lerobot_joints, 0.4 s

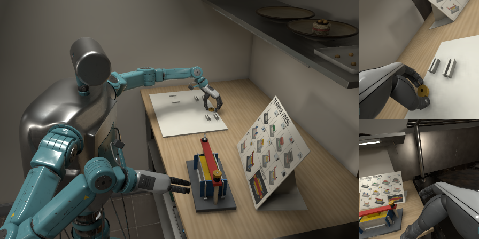R joints -4 71 43 132 92 -66 66, 420 -302 270, 20 74 -65, 97 -26 0, 96, tips 15 -12 123, 24 105 124, 6 106 125. L joints 62 69 -50 48 102 -57 -43, 524 625 28, 0 0 -100, -99 17 0, 36, tips 15 -21 124, 24 -73 125, 7 -72 125. Torso joints 288. Base. Camera 545 -1025 893, -11 86 -50, 99 12 0
{"right_j1.pos": -4.0, "right_j2.pos": 70.7, "right_j3.pos": 43.1, "right_j4.pos": 131.7, "right_j5.pos": 91.9, "right_j6.pos": -65.8, "right_j7.pos": 66.2, "right_grip.pos": 100, "right_thumb_x.pos": 15.1, "right_thumb_y.pos": -12.0, "right_thumb_z.pos": 123.1, "right_index_x.pos": 24.0, "right_index_y.pos": 105.5, "right_index_z.pos": 124.3, "right_middle_x.pos": 6.2, "right_middle_y.pos": 106.3, "right_middle_z.pos": 125.3, "left_j1.pos": 62.3, "left_j2.pos": 69.5, "left_j3.pos": -50.4, "left_j4.pos": 48.2, "left_j5.pos": 101.7, "left_j6.pos": -57.0, "left_j7.pos": -42.7, "left_grip.pos": 38, "left_thumb_x.pos": 14.8, "left_thumb_y.pos": -21.1, "left_thumb_z.pos": 124.2, "left_index_x.pos": 24.0, "left_index_y.pos": -72.6, "left_index_z.pos": 125.3, "left_middle_x.pos": 6.7, "left_middle_y.pos": -72.3, "left_middle_z.pos": 125.1, "t1.pos": 288.3, "forward.pos": 0.0, "left.pos": 0.0, "turn_left.pos": 0.0}

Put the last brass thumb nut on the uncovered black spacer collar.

{"right_j1.pos": -4.0, "right_j2.pos": 70.7, "right_j3.pos": 43.1, "right_j4.pos": 131.7, "right_j5.pos": 91.9, "right_j6.pos": -65.8, "right_j7.pos": 66.2, "right_grip.pos": 100, "right_thumb_x.pos": 15.0, "right_thumb_y.pos": -12.0, "right_thumb_z.pos": 123.1, "right_index_x.pos": 24.1, "right_index_y.pos": 105.5, "right_index_z.pos": 124.3, "right_middle_x.pos": 6.1, "right_middle_y.pos": 106.3, "right_middle_z.pos": 125.3, "left_j1.pos": 62.1, "left_j2.pos": 69.4, "left_j3.pos": -50.4, "left_j4.pos": 48.1, "left_j5.pos": 101.8, "left_j6.pos": -56.7, "left_j7.pos": -42.8, "left_grip.pos": 24, "left_thumb_x.pos": 14.8, "left_thumb_y.pos": -26.6, "left_thumb_z.pos": 124.2, "left_index_x.pos": 24.0, "left_index_y.pos": -64.5, "left_index_z.pos": 125.3, "left_middle_x.pos": 6.7, "left_middle_y.pos": -64.6, "left_middle_z.pos": 125.1, "t1.pos": 288.3, "forward.pos": 0.0, "left.pos": 0.0, "turn_left.pos": 0.0}
